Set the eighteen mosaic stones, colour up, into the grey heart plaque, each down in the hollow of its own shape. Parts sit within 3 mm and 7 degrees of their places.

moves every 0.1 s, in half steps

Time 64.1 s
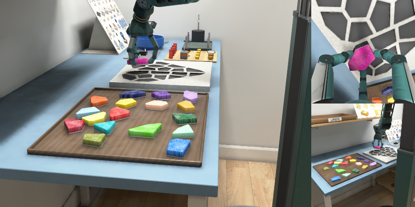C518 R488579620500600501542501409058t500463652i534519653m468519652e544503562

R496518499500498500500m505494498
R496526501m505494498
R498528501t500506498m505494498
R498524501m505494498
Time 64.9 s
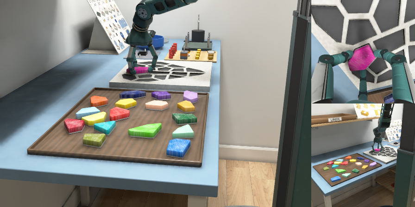C518 R488588620500600500543500410058t500463652i534519653m468518652e540501565

Rt500506499m506493498
R500500500m505494499
Rm505494499
Rm505494498
R500502500t500503499i497498499m503497499
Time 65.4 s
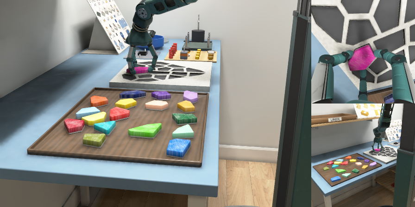C518 R488588620500600501543500410058t500463653i534519653m468519653e540501565

R500502500498498499500t500499500i499500500m500500499
Ri501501500m499500500
Rt500498500i502501500m498501500
R500498500t500498500i503502500m498501500
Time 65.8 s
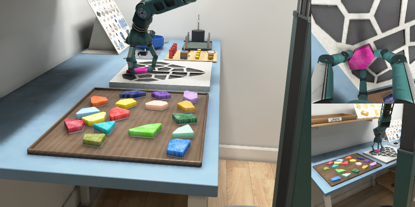C518 R488588620500600500544500410061t500462653i534520653m467519652e540500566

R500496500t500497500i503502500m497501500
R501490498t500495500i504502500m496503500
R504482495
R509474478500504500500
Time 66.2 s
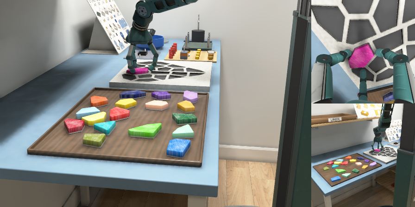C518 R488585620500600500544500410070t500457653i538522653m463521652e541501564

R517466451500508500500
R529464419500512500500
R538466388500514500500
R544476369500514500500
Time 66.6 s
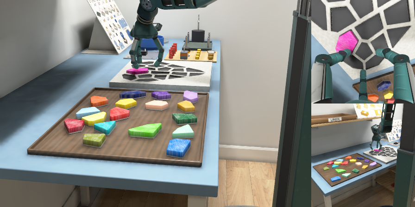C518 R493578604500600500537500407071t500456653i539522653m462522652e554508551

R541488364498510499500
R537498363
R534506362498500499500
R530514365498494499500
